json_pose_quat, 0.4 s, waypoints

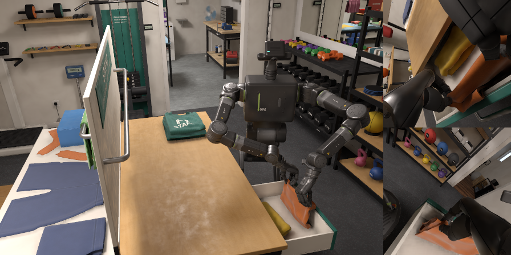R 332 95 807, 7 7 -99, -25 97 6, 3, tips 19 32 125, 21 50 126, 7 50 126, -12 47 122, -28 49 109. L 508 148 807, 25 33 -91, -34 91 24, 1, tips 11 -35 125, 20 -51 125, 4 -51 127, -13 -47 122, -28 -49 109. Base. Camera 1753 -269 1837, -89 -10 -44, -10 99 -3
{"right": {"position": [0.332, 0.095, 0.807], "rotation": [0.039, -0.123, 0.991, 0.033], "gripper": 0.003, "thumb": [0.019, 0.032, 0.125], "index": [0.021, 0.050, 0.126], "middle": [0.007, 0.050, 0.126], "ring": [-0.012, 0.047, 0.122], "little": [-0.028, 0.049, 0.109]}, "left": {"position": [0.508, 0.148, 0.807], "rotation": [0.151, -0.154, 0.965, 0.148], "gripper": 0.001, "thumb": [0.011, -0.035, 0.125], "index": [0.020, -0.051, 0.125], "middle": [0.004, -0.051, 0.127], "ring": [-0.013, -0.047, 0.122], "little": [-0.028, -0.049, 0.109]}, "base": [0.000, 0.000, 0.000]}

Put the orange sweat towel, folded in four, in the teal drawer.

{"right": {"position": [0.349, 0.043, 0.764], "rotation": [0.052, -0.124, 0.991, -0.028], "gripper": 0.000, "thumb": [0.019, 0.070, 0.107], "index": [0.018, 0.028, 0.115], "middle": [0.005, 0.039, 0.120]}, "left": {"position": [0.527, 0.097, 0.765], "rotation": [0.166, -0.167, 0.969, 0.076], "gripper": 0.000, "thumb": [0.020, -0.073, 0.106], "index": [0.020, -0.033, 0.116], "middle": [0.005, -0.038, 0.119]}}
